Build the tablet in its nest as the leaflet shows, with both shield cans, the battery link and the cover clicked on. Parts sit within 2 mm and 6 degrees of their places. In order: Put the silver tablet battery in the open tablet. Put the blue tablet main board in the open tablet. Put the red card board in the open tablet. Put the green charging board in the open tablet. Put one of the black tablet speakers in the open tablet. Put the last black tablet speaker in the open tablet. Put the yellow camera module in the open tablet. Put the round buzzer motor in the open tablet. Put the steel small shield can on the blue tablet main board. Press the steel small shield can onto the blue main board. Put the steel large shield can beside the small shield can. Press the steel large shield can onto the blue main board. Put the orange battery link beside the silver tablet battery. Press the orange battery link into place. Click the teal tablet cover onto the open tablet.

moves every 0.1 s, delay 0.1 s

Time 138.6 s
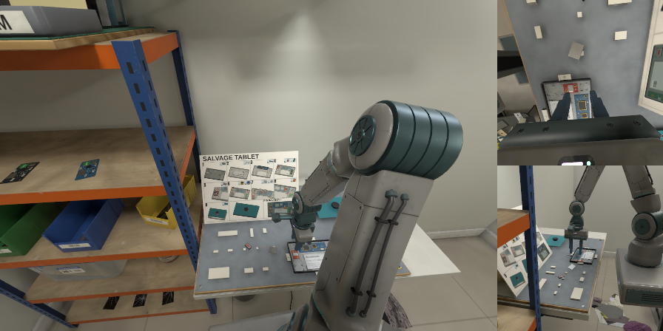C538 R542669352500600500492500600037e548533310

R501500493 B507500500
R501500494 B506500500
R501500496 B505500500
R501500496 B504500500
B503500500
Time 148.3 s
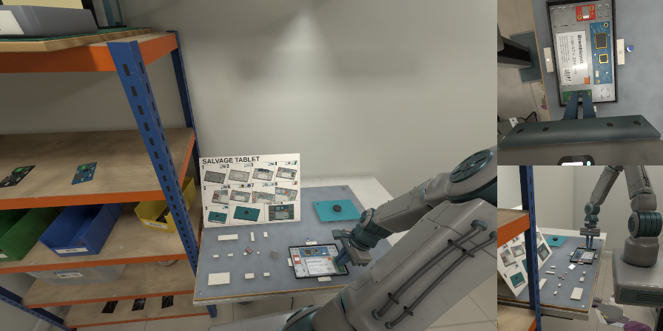C538 R580677340479598498493500600008e583543298

R500500500
hold
hold
R500500500500500500505
hold
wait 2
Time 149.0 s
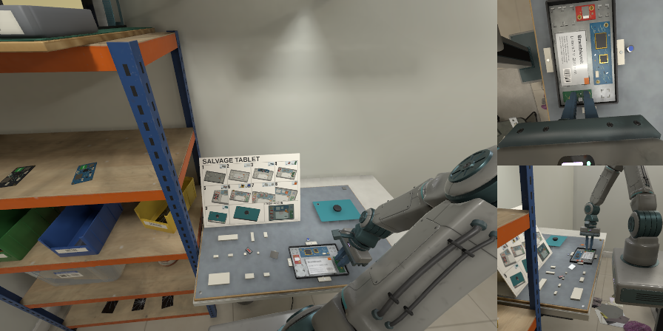C538 R580677340479598498493500600013e583543298

R500496500
R500490500
R500488500
hold
R500498500
hold
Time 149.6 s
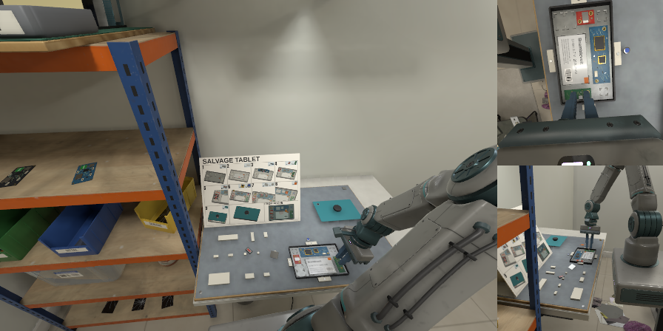C538 R580674340479598498493500600013e581541296

hold
R500495503
R500490508500502500525
R499490523500511498500
R498494537500522495500
R498497545499531493500
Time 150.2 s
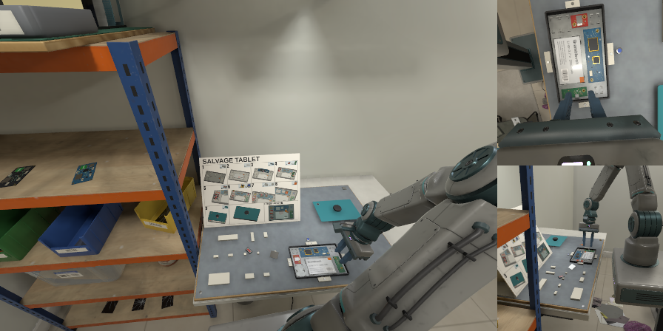C538 R580671346481598500502500600038e577540300

R499498543498534493500
R499499539498535493500
R499500537497536493500
R499500535496536493500
R499500533495536494500
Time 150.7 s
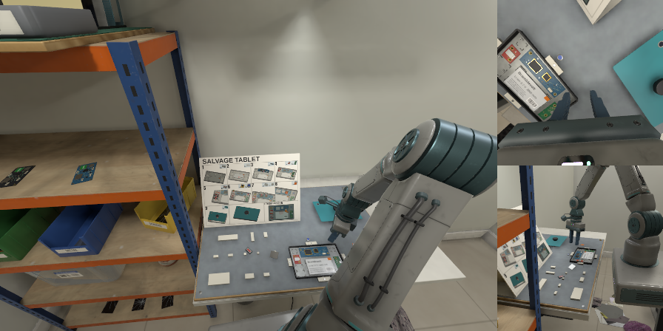C538 R579670366495600503558500582038e564541316

R499500531494536494500
R499500531494536495500
R499500531493535496500
R500500530493536497500
R499500530492536498500
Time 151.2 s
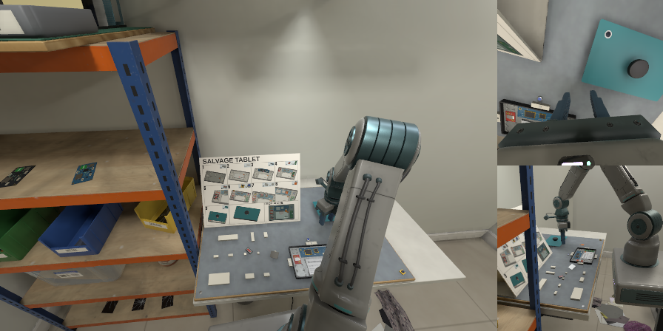C538 R578670382502600492594500533038e554549332

R499500530492536499500
R499500531493535500500
R500501532493535501500
R499501533493535502500
R499501534493536503500
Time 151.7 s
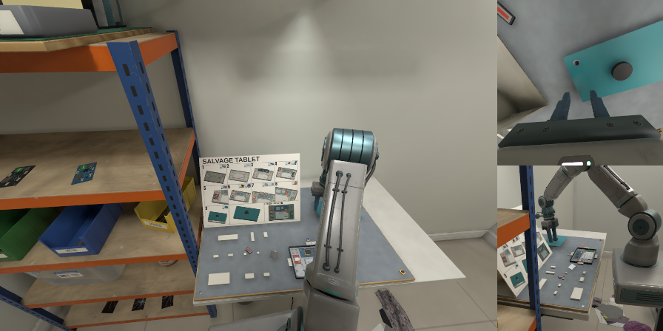C538 R578670398494598479596500472038e553563346

R497500536494536504500
R496500538494536505500
R491500543495535506500
R485501546496532506500
R475500544498522504500
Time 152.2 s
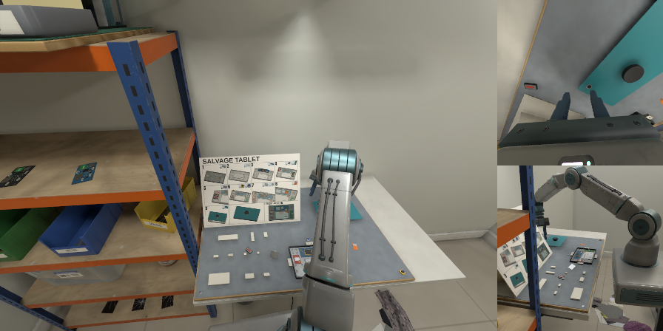C538 R573670419471593479558500419038e558585356

R467500538
R465501530500502500500
R470503522
R481505513
R489506507
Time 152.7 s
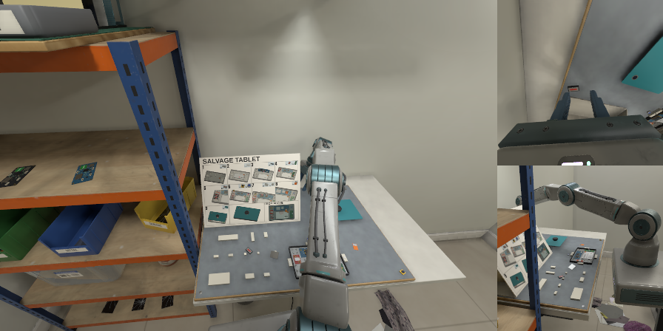C538 R560671433468593480551499414038e553599362

hold
R499502501
hold
hold
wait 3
R498505498500500500497
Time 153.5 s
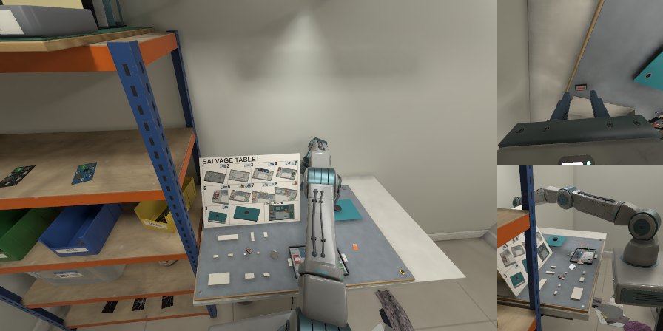C538 R558673434468593481551500414038e553600362

R496510496
R495512495500501500500
R496510496
R498507497
R499504499
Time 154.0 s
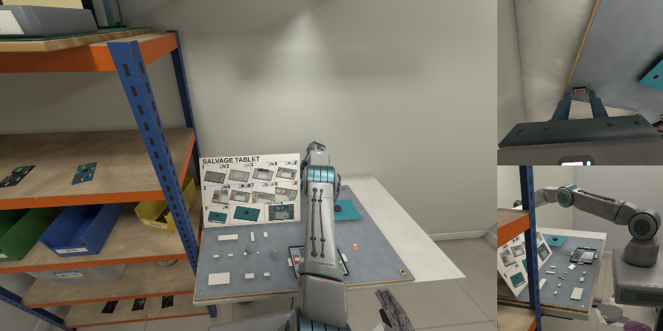C538 R556677432468593481550500413035e551598362

hold
hold
R500500500
hold
hold
R500500500500500500487
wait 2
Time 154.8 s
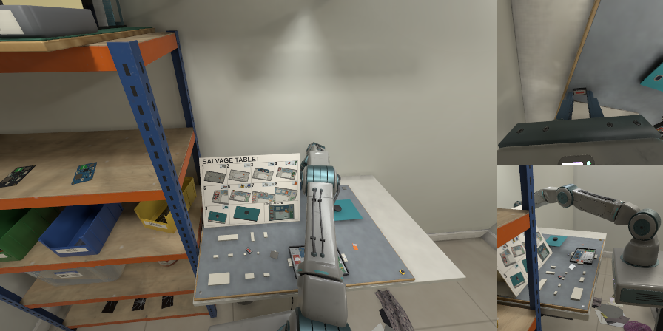C538 R556678432468593481550500414025e551598362

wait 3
R501493500
R504487499
R517482497
R532483492
R542489481
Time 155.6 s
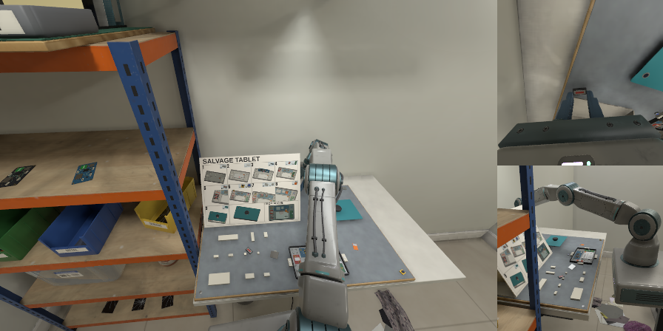C538 R563672431468593481550500414025e555596361

R541495469
R531499458
R521500450500499500500
R510500445500495500500
R502499443501491500500
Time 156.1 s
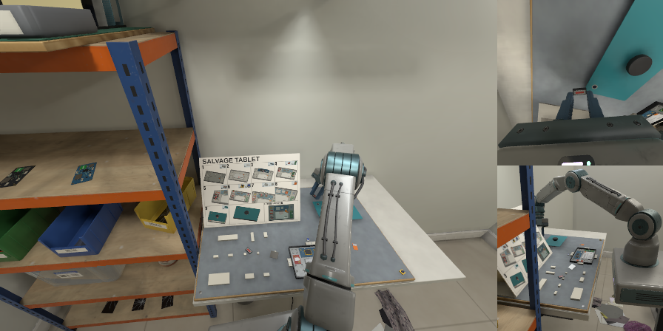C538 R577671410468593481552501415025e560576352

R493499444501486501500
R486500445501482501500
R480500447501478502500
R476500449501476502500
R474500450501475502500
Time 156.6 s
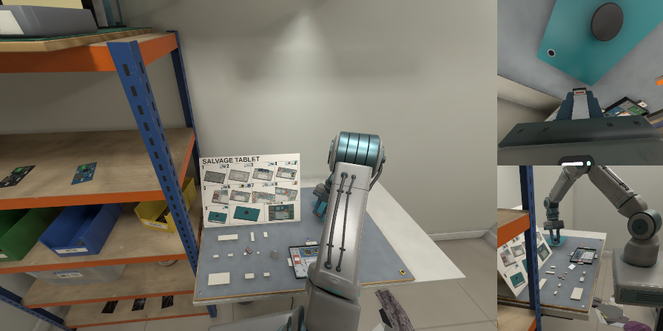C538 R570671383473593475576505435025e556557340

R472500450501474503500
R472500450501473503500
R473499451501473503500
R473500451500474503500
R473500451500476503500
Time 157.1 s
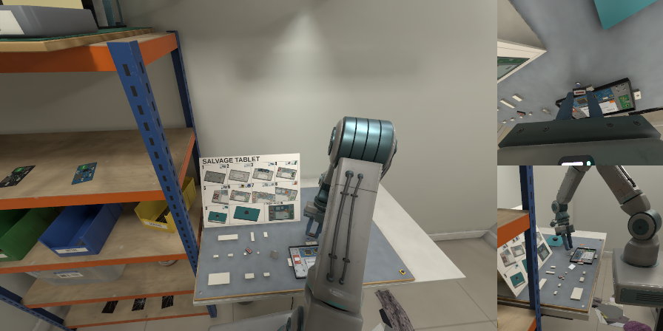C538 R557671358482592466596510475025e549545329

R473500452500479503500
R475500455500482502500
R478502462500486502500
R483504469499490501500
R489505480499494501500
